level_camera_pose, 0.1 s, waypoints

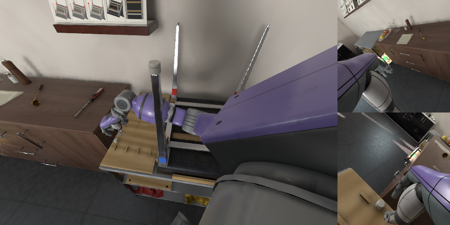R -272 478 325, 0 100 0, -100 0 -10, 18, tips 15 23 124, 15 70 125, 7 43 74, -10 40 66. L -520 -58 -177, 0 100 0, 77 0 -64, 96, tips 15 12 123, 21 -106 124, 4 -106 125, -13 -107 122. Base. Head -50 45. Camera 534, 0 71 71, 100 0 0
R432620331500600500400500490018t500500500i500500500m500500500r500500500 L370485206500600500577500436096t500500500i500500500m500500500r500500500 B500500500 E500500

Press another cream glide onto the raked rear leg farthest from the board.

R432621330500600500400500490018
